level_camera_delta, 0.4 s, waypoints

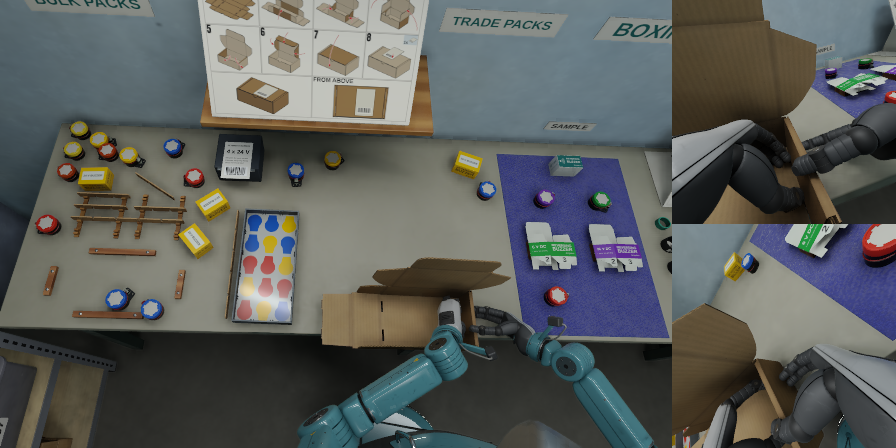R 386 1033 210, -97 16 20, 25 78 57, 52, tips 2 18 123, 21 83 125, 4 86 126. L 358 1067 210, 46 89 1, 11 -4 -99, 38, tips 13 -19 124, 21 -71 125, 4 -74 126. Base. Camera 1095, 5 92 40, 100 -5 0

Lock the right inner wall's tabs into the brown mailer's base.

R532503497499499502498t510497502i501500500m500490500 L541499501500502499505t502501500i503491501m500500499 B500500500
